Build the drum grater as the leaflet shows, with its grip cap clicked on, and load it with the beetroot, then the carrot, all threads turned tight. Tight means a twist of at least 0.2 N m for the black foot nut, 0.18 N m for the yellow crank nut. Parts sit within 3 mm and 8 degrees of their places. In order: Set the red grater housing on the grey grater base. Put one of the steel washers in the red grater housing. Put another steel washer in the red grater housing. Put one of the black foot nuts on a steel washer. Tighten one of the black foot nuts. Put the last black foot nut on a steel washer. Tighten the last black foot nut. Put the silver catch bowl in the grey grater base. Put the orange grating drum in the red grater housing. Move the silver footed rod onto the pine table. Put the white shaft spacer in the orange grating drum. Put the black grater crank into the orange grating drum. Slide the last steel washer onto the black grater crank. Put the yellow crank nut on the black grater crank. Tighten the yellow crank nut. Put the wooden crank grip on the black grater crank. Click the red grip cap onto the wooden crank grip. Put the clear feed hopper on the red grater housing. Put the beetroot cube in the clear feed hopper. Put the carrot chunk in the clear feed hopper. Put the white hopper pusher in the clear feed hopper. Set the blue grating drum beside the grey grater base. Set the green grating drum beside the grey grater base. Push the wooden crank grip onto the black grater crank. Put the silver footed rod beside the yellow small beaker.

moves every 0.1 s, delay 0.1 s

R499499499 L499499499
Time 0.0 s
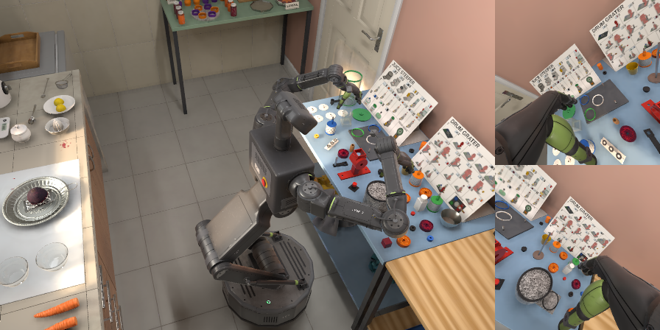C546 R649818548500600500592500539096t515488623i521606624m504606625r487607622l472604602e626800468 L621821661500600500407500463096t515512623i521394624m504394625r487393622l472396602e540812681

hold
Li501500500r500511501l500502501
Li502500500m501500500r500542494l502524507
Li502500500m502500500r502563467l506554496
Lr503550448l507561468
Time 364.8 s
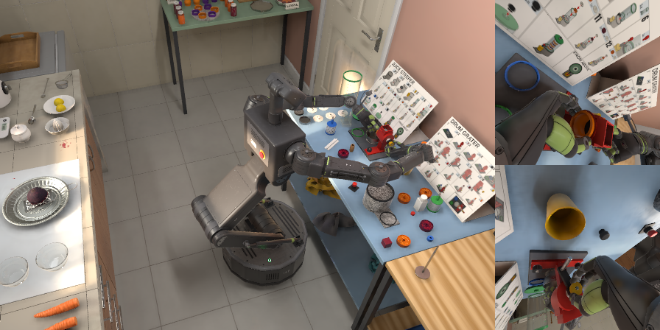C546 R680864639482509598443580482015t513532623i525560625m503564625r490543556l478542551e637834557 L671866664531502405431432476050t517486624i523421626m506421625r490457556l478458551e562857713

Rt500499500i500501500m500501500
Rt501497500i500504500m499503500
R498499500t502496500i500506500m499504500 Li499518497
Rt503492500i499510500m501508499r500498503l500498504
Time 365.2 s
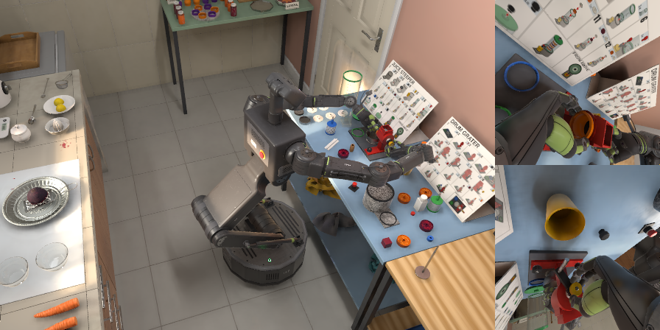C546 R680865638482509598442580482023t513528624i526564625m503567626r490543556l478542551e637834557 L671866664531502405430433476050t511485624i524422626m507420625r490457556l478458551e562857713

Ri498509500m503505500r500497504l500499503
Rt501496501i498505500m503502500r500499505l501498505
Ri499501500r500499503 Lt503464490
Rl500500502
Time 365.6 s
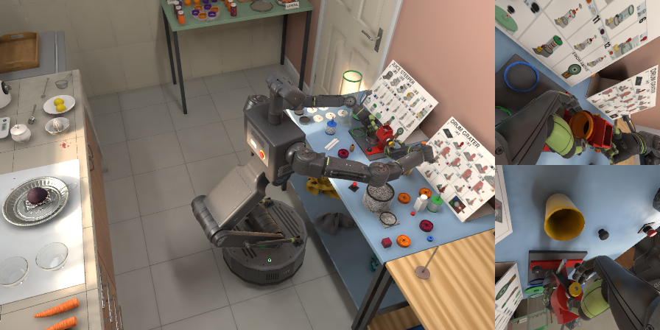C546 R680865638482509598442579482035t514522624i524572625m506572625r490541561l479539556e637834558 L671866664531502405430433476049t510485624i525422626m507420625r490457556l478458551e562857713

Rm501500500r500500502l500500502
Rr500500502 Lt505464490
R498498500501500498500r500500502
R498498499504500488500t501500500r500500502l500500502
R497499498507500477500r500500502
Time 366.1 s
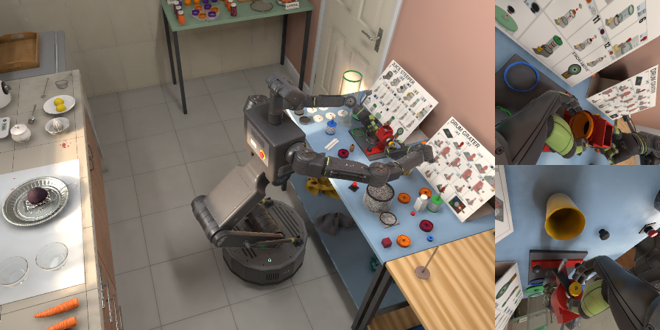C546 R680865639483508598448584484035t515522624i524572625m507571625r490540564l478539558e636834554 L671866664531502405430433476050t511485624i525422626m507420625r490457556l478458551e562857713

R497499498509501471500r500500502 Lt506464490
R498499499509501470500l501500501
R498499500509500470500
R498500501509500471500
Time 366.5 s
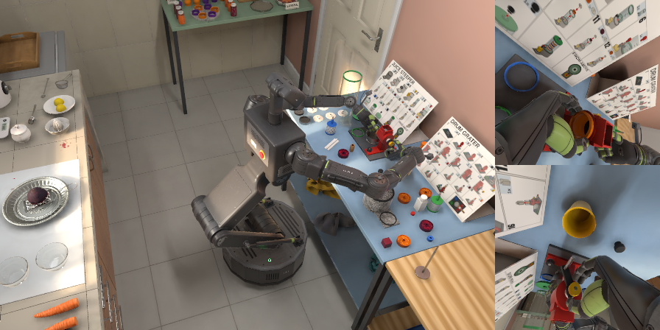C546 R680865638485501599488599497035t515522625i524572625m507571625r490540566l479539560e631836540 L671866664531502405430433476050t513485624i525422626m507420625r490457556l478458551e562857713

R499500500509500471500
R499499500509500473500e490504482 Lt505463490i497518497
R499498500506501483500
R499498500502501494500
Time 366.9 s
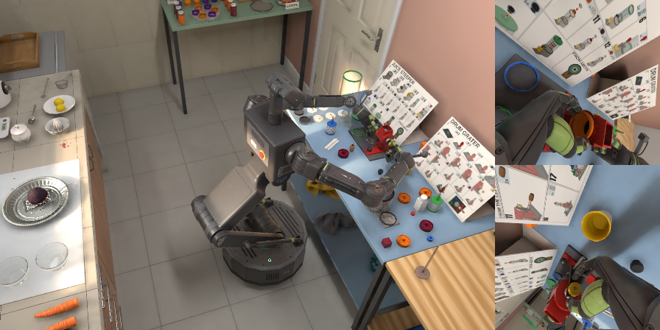C546 R680865638485494599524597510035t515522625i524572625m507571625r490540566l479539560e627838532 L671866664531502405430433476050t514485624i524421626m507420625r490457556l478458551e562857713

R499499500
Lt505463489
Rt500505500i500496500m500495500
R499499501
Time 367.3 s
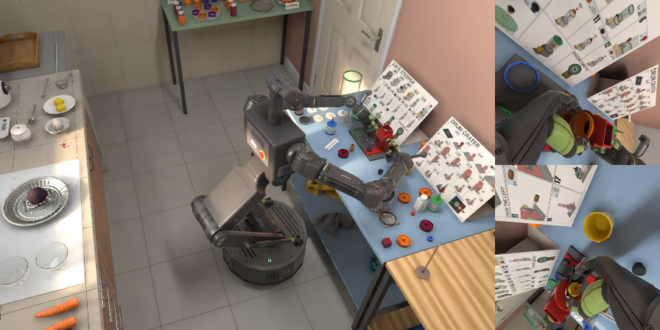C546 R680865638485494599525596510033t515523625i524571625m507570625r490540566l479539560e627838532 L671866664531502405430433476050t515485624i524421626m507420625r490457556l478458551e562857713

Rt500505500i500496500m500495500
R498499501t500505500i500496500m500495500
Rt500505500i500496500m500495500
Rt499500500i500496501m500499500
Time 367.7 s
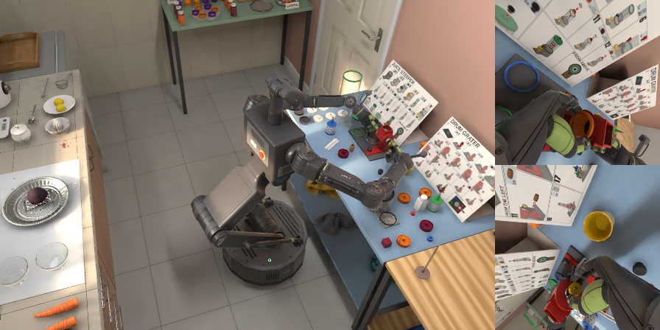C546 R680865638485494599525596509022t515528625i524565625m507565626r490540566l479539560e627838532 L671866664531502405430433476050t515485624i524421626m507420625r490457556l478458551e562857713

Ri500496500
Rt500503499i499500500m500497499
R499498501499500501500t501517496i499495498m499491497r500500499l500500499
R499498501497500510500t503527491i498490496m499487495r500500497l500500497
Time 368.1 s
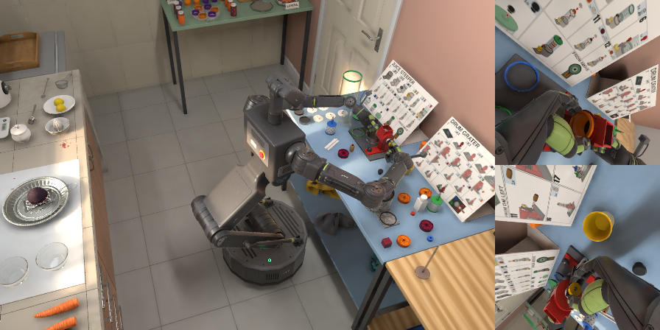C546 R680865638485495599524597509020t515529625i524564625m506564626r490540566l479539560e628838532 L671866664531502405430433476050t515485624i524421626m507420625r490457556l478458551e562857713

R499498500494500519500t503527490i498488496m499487494
R499498500492500524500t504526490m500486494r500500497l501500497
R499498500493499523500t506529488i498487495m499484493r500500497l501501498
R498498500496499514500t508532487i498486495m499482492r500500497l501501498
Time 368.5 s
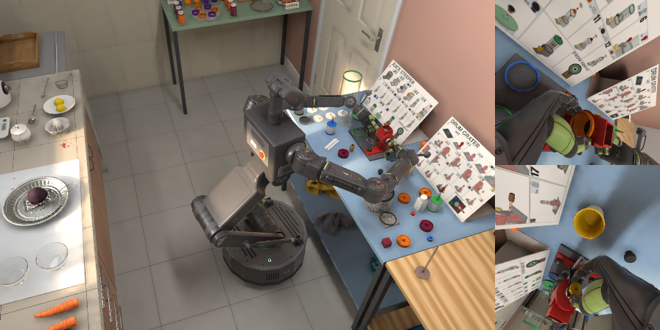C546 R680864638486500599493600499018t512531624i523562625m507565626r490540562l479540556e631835539 L671866664531502405430433476050t518485624i524421626m507420625r490457556l478458551e562857713

R498499500498500505500t509534485i498485494m499480490r500500497l500500498
Ri498486495r500500497l500500498
Rl500500498 Lt500464490i498520496
R498498500500500501500r500501498l500501498
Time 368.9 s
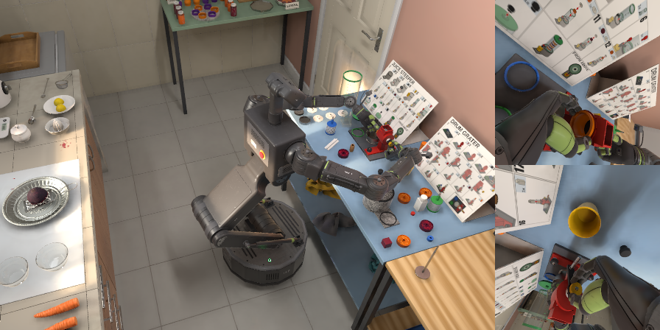C546 R680865639486501599489599497016t514531624i524561624m508565626r491540559l479540553e632835540 L671866664531502405430433476050t518485624i524421626m507420625r490457556l478458551e562857713

R499498500497500510500
R499498500494500519500
R498498500492500524500t507533485m497479490r499501499l500501499
R498498500493499523500 Lt499464490
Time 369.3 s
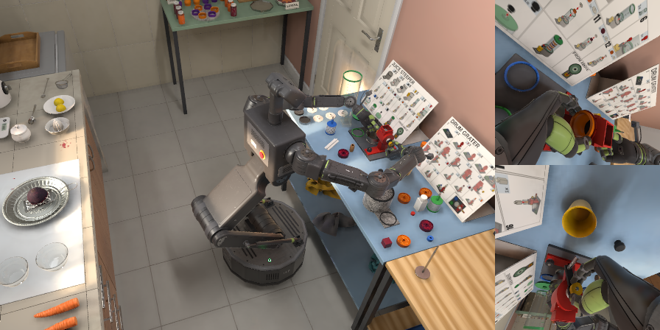C546 R680865639485505599466594490016t511532624i524560624m509565626r490541557l479541552e634834547 L671866664531502405430433476050t518485624i523421626m507421625r490457556l478458551e562857713

R498498499495499515500t511533485i497489495
R497498499t513533485i497489496m495477489r500501499
Lt497464490i499519496m500517496
Rt515533485m495476488r500501499
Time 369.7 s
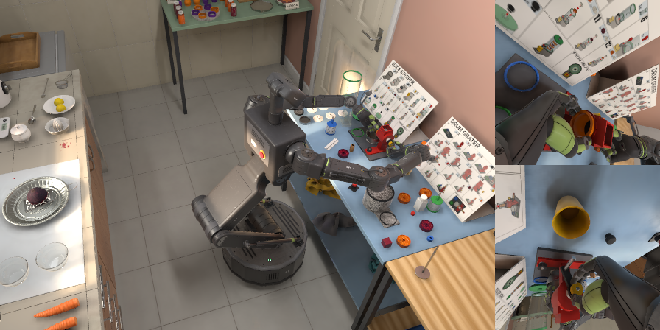C546 R680865639484508598455588486015t510532623i524559624m509566626r490542556l478542551e636834551 L671866664531502405430432476050t518485624i523421626m506421625r490457556l478458551e562857713

R497498499500500502500
R497498499498500509500
R497498500495500515500
R497497500496499512500t514534485i498490496 Lt496464490
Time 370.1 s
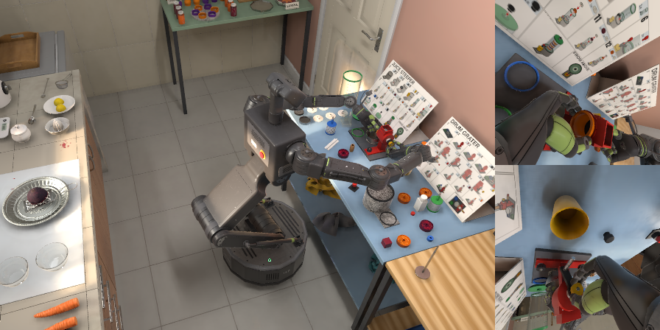C546 R680865639483509598445582483015t511532624i523559624m508566626r490543556l478542551e636834556 L671866664531502405430432476050t519485624i524421626m506421625r490457556l478458551e562857713

hold
Rt516534484
L498498499t494464490
R497497499500500502500
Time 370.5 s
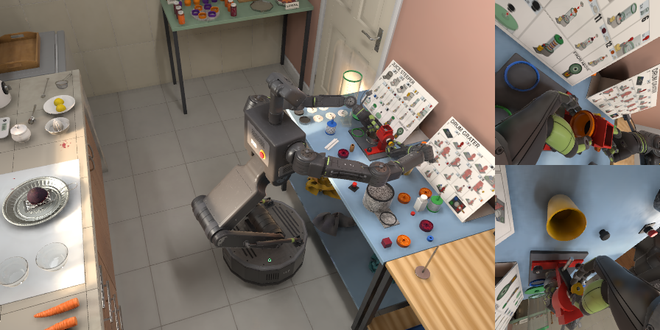C546 R681865639482510598442580481009t521537623i523556623m508565626r490543556l478542551e637834558 L671866664531502405431432476050t517485624i524421626m506421625r490457556l478458551e562857713

R497496500497500511500t504528487i498491496m497473486 L498498499501500496500
R499493500495500518500t493515492i498488495m498483492 L498499500502500494500
R499492501497500514500t493512494r500501500 L498499500502500495500
Rt495513493i499486495m498482492
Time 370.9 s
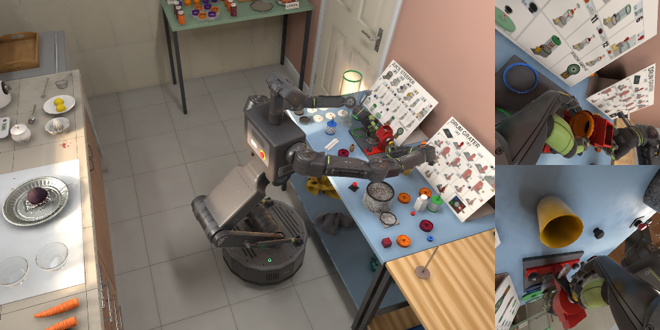C546 R681867638480513597429566476000t523552617i522559624m508562626r490543556l478542551e638835568 L671866664530502405427436476050t514486624i524421625m506420625r490457556l478458551e561858713

hold
Rt496514493i498485495m498479490
Rt496512493
R498497501t494503498i498491496m500487493r500499502l500499501
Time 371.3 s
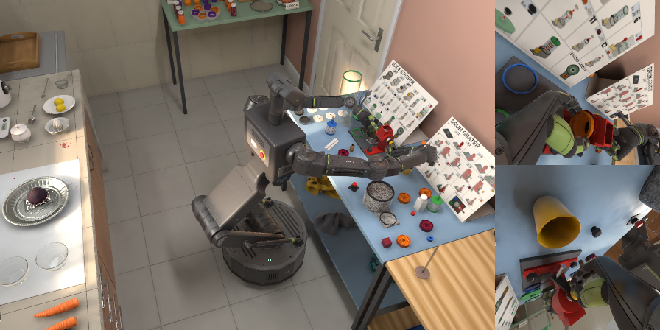C546 R680866638480512597429566477000t526552618i523559625m510562626r490543556l478542551e638835568 L671866664531502405427436475050t513485624i524421625m507420625r490457556l478458551e561858713

R499500500t490484505i500504500m496499497r500499503l501497503 L498499499500500499500t501464490i498518497m499519495
R500500499t489471507i501513501m497509499r500498508l501498507
R500499497499500500500t489469507i501513501m499511500r500498507
R499499495t489470504m499510500l500500504 Lt503464490
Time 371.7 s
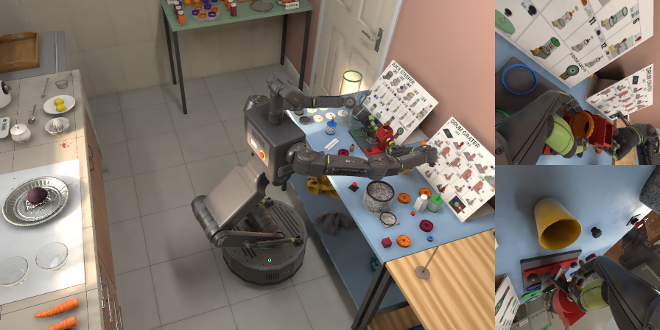C546 R681865637480512597428566477024t518530624i524569625m507569625r490541563l479539557e638835569 L671866664531502405427437475049t512485624i525422625m507420625r490457556l478458551e561858713

R500502492i500503500m499504500r500500502l500500502
R502502486t499497500r500500502
R503502484t501504500m500499500 Lt504464490
R503501484
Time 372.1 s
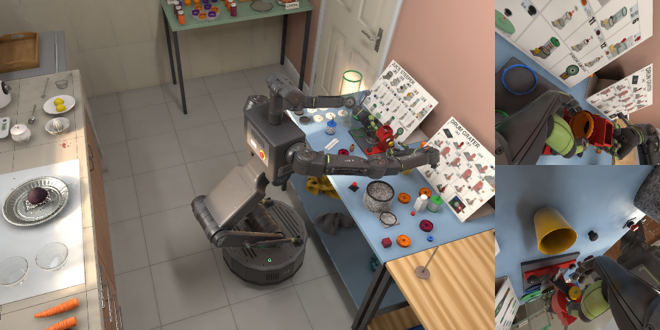C546 R683866632480513597428566477039t514518624i524572625m506573625r490540566l479539559e638835570 L671866664531502405427437475049t512485624i525422626m507420625r490457556l478458551e561858713

R501499487t501503500
R499498492 Lt505464490
hold
R498499500
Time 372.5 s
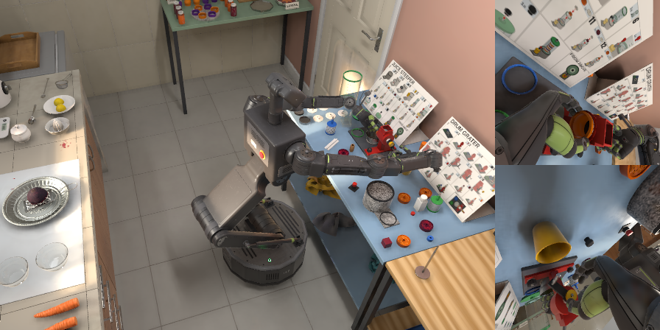C546 R684866629480513597428566476036t515521624i524572625m506573625r490540566l479539559e638835570 L671866664531502405427437475050t514485624i525422626m507420625r490457556l478458551e561858713

hold
hold
R495498491496497494500
R492497482492494488500t501506499i500497499m500497499r500500499
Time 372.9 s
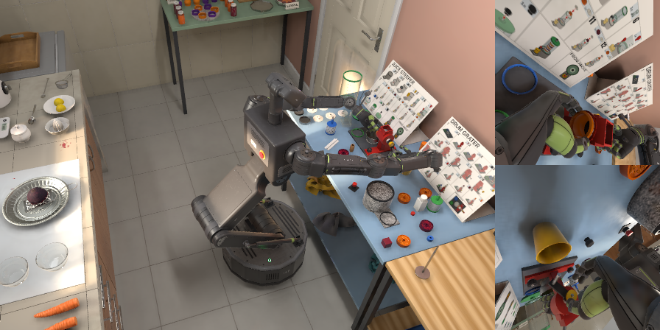C546 R684866628478516596431567474036t515521624i524572625m506573625r490540566l479539559e638834568 L671866664531502405427437475050t514485624i525422626m507420625r490457556l478458551e561858713

R490496480490493486500t501500500i500499500m501500500r499500500
R488496485490493486500t501508499i500496500m500497500r500500499l500500499
R486496493490493486500t500499500i500501500m500501500r500500501l500500501e496484476 Lt505463490i497518497
R484497498490492487500i500501500m500500501l500500501e495485482
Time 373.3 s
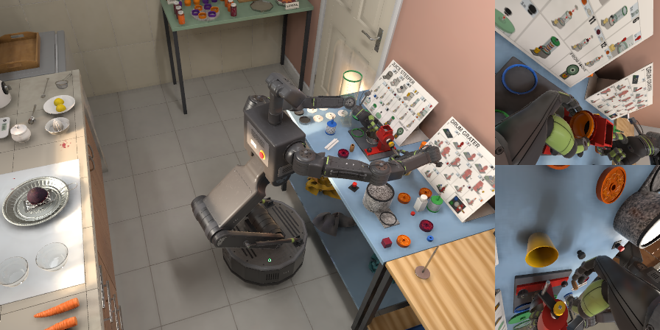C546 R679866620474534590450575457028t516526624i524569625m506570625r490540566l479539559e636828553 L671866664531502405427437475050t515485624i525421626m507420625r490457556l478458551e561858713

R481497505490492487500t499496501m500501500e495487486
R479497509490493486500e497486490 L499499501499500501500
R479495513491493486500r500500499e497488493 L499498501497500507500
R478496514490492487500e499489500 L499498500496500514500
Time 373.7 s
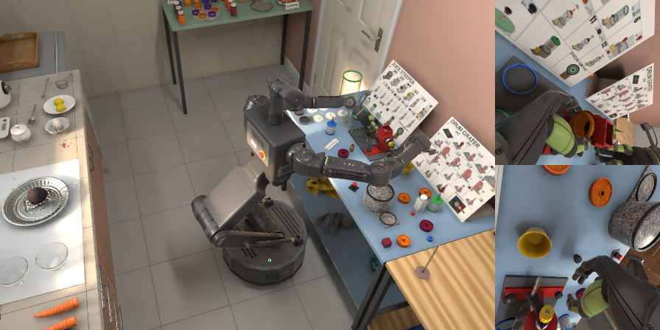C546 R671866623474552581471576442034t515522625i524571625m506571625r490540567l478539560e634822547 L671866664531501405429433476050t516485624i524421626m506420625r490457556l478458551e562857713

R477497516490492487500e500487504 L499498500495500518500
R477498516490493486500 L499499500495500519500
R477496516490493486500 L499498500495500518500
R477497516490492487500 L498498500495500518500
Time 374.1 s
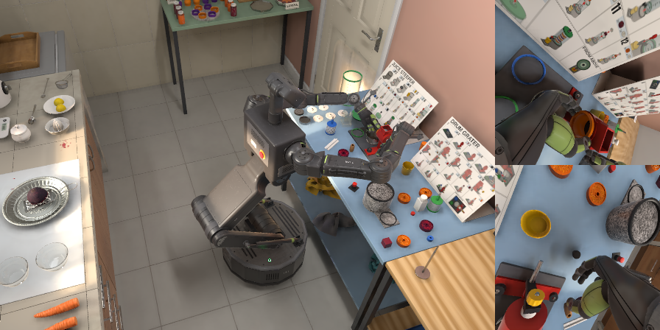C546 R662866629478568570494570429034t515522625i524571625m506571625r490540566l478539560e634816549 L671866664530502405450415482050t516485624i524421626m506420625r490457556l478458551e567851710

R477497516490492487500 L498498500494500518500t502464490i498519496
R477497516491493487500 L499498500494500518500
R477497516491493486500 L499498500495500518500
R476498515490493486500 L499498500495500516500
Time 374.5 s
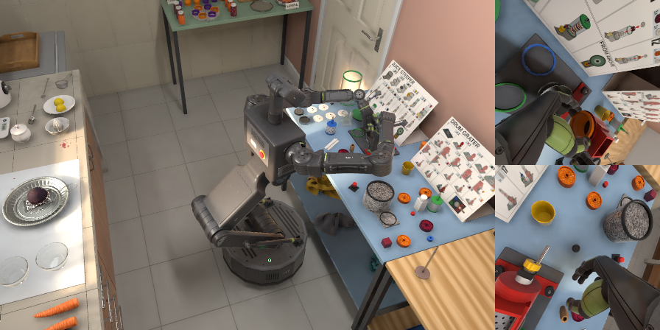C546 R653866635486581557515559420034t515522625i524571625m506571625r490540566l478539560e635811556 L671866664530502405475404490050t516485624i524421626m506420625r490457556l478458551e573844704

R476497515490492487500 L498498500497500510500
R476498516490492487500
R476498516490493486500
R476498516490493486500
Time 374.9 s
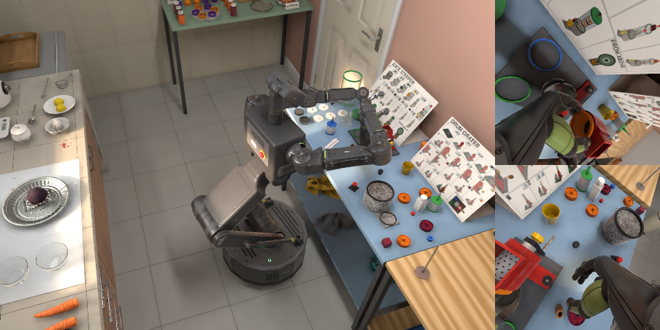C546 R643866641498590543535541416034t515522625i524571625m506571625r490540566l478539560e635805567 L671866664530503404484402492050t516485624i524421626m506420625r490457556l478458551e575841700

R478499516490493487500
R479502516490493487500e493487539
R482506516490492486500 Lt501464490
R485510516491492486500
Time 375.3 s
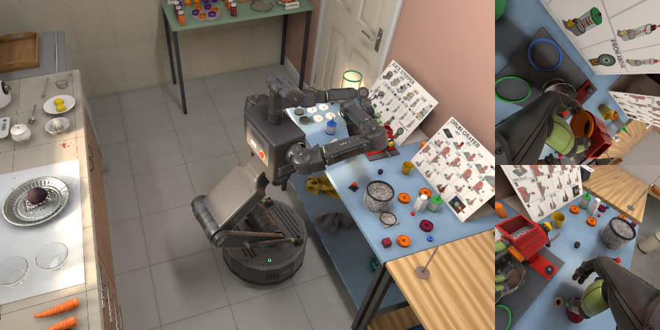C546 R635867647514594530551520416034t515522625i524571625m506571625r490540566l478539560e632800584 L671866664529503404484402492050t516485624i524421626m506420625r490457556l478458551e575841700

R488515516491493487500e488496543
R491516515491493488500e484493543
R495510510494496492500e488495528
hold
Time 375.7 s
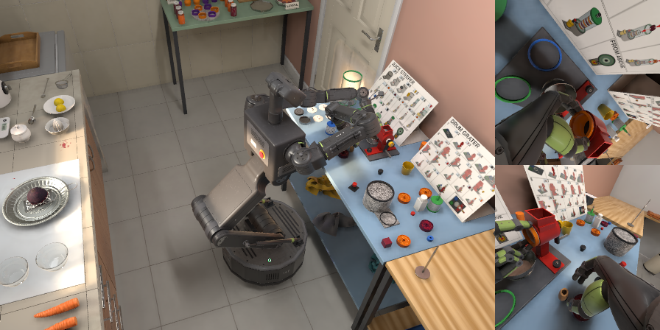C546 R632874653527594521560500420034t515522625i524571625m506571625r490540566l478539560e626798600 L671866664529503404484402492050t514485624i524421625m506420625r490457556l478458551e575841700

hold
hold
hold
hold
hold
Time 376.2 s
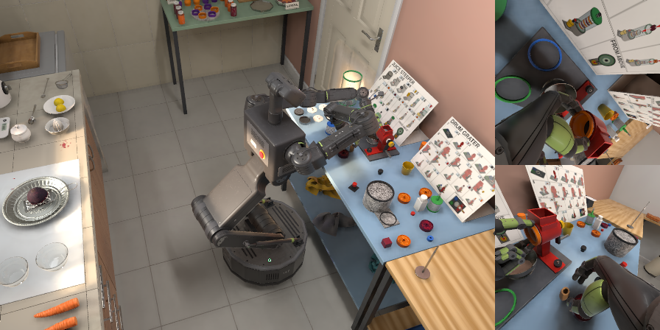C546 R632874653527594521560500420034t515522625i524571625m506571625r490540566l478539560e626798600 L671866664530503404484402492050t514485624i524421625m506420625r490457556l478458551e575841700

L498498499
hold
hold
R504512504
R508523507
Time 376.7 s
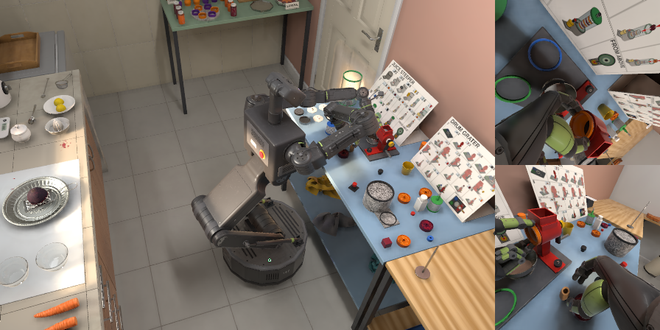C546 R633874653528594521560500420034t515522625i524571625m506571625r490540566l478539560e626799601 L671866664530503405484402492050t514485624i524421625m506420625r490457556l478458551e575841700

R507523507
R504515504 Lt504464490
R501507501500499500500
hold
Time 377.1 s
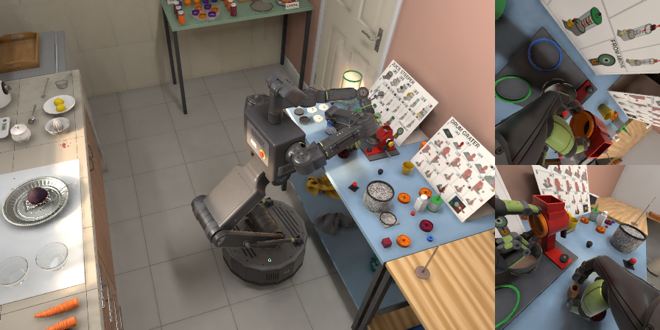C546 R636883656527594521560500420034t515522625i524571625m506571625r490540566l478539560e627804603 L671866664529503404484402492050t514485624i524421625m506420625r490457556l478458551e575841700

hold
hold
hold
hold
R500499499
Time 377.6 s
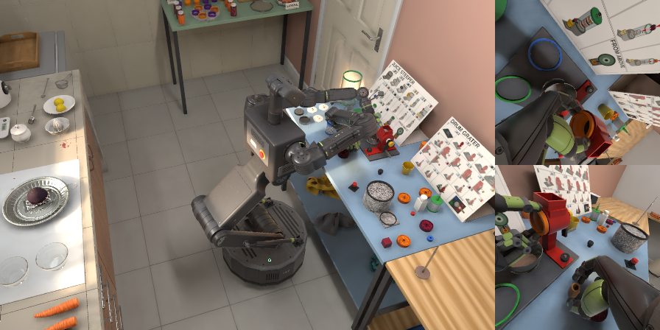C546 R636883656527594521560500420034t515522625i524571625m506571625r490540566l478539560e627804603 L671866664530503405484402492050t515485624i524421625m506420625r490457556l478458551e575841700

hold
hold
hold
Rt500506500i500496500m500496500
R498499500
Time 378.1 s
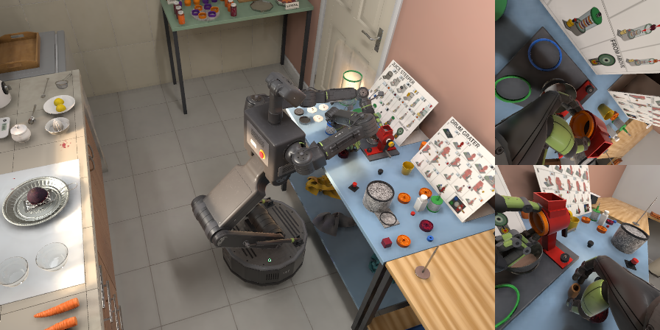C546 R636883656527594521560500420032t515523625i524570625m506571625r490540566l478539560e627804603 L671866664530503405484402492050t515485624i524421625m506420625r490457556l478458551e575841700

Rt500506500i500496500m500496500
Rt500505500i500496500m500496500
Rt500505500i500496500m500496500
Rt500504500i500496500m500496500
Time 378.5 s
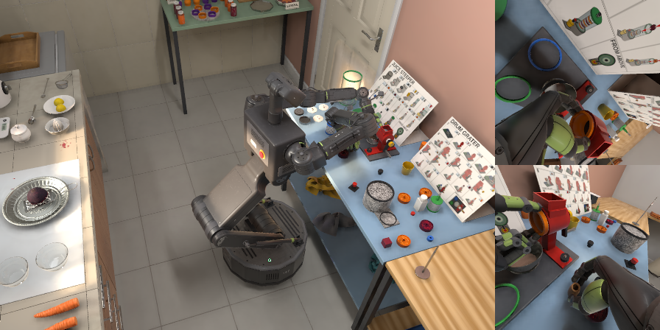C546 R636883656527594521560500420019t515531625i524565625m506565625r490540566l478539560e627804603 L671866664530503404484402492050t515485624i524421625m506420625r490457556l478458551e575841700

Rt500505500i500495500m500496500
Rt500500499i500495500m500501500
Rt500504499i500499500m500499500
Rt501510497i499498499m500496499r500500498l501500498
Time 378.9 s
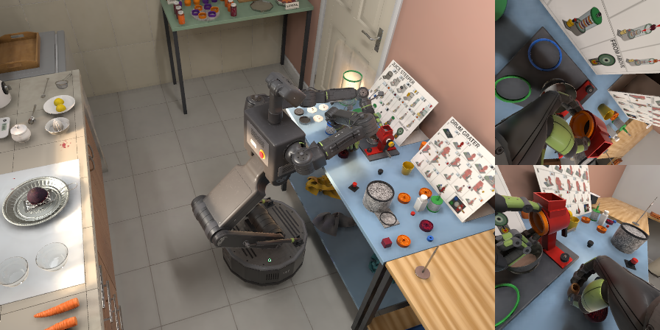C546 R636883656527594521560500420017t515531625i524562626m506565625r490540566l478539560e627804603 L671866664530503405484402492050t515485624i524421625m506420625r490457556l478458551e575841700

R500497499t501511497r500500497l501500497
R500483497502501501500t501510497i499496498m500496498r500500497
R501469492505502502500t501510497i499495498m500495497r500500497l501500497
R504467483509503505500r500500497
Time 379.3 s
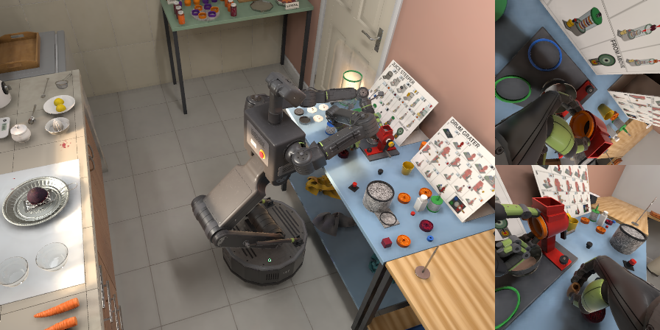C546 R636877655526594524559504420015t515533624i524563625m506564625r490540562l479539557e628800599 L671866664529503404484402492050t515485624i524421625m506420625r490457556l478458551e575841700

R507473475513504509500t501510497r500500497l500500498
R512482472516504510500r500500497l500500498
R517490472517504510500t501511497i499495499l500500498
R521496472516505510500r500501497l500501498
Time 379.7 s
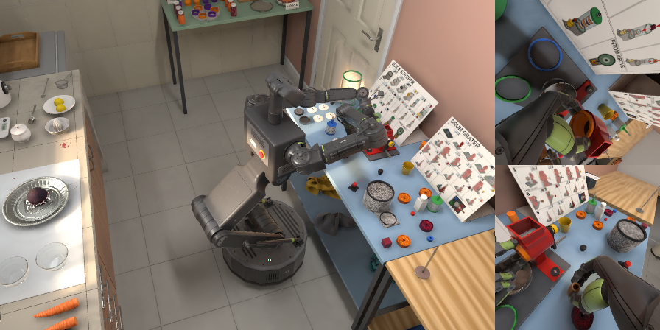C546 R641869644515589543552530420015t515533624i524563625m507564625r490540559l479539554e632799573 L671866664530503405484402492050t515485624i524421625m506420625r490457556l478458551e575841700

R523499472515505510500i499494499l500501498
R524500472516505510500i499494498m499494498
R524500472516505510500t501512497r499501499l500501499e492518444
R523500472516504510500i499494498l500501499
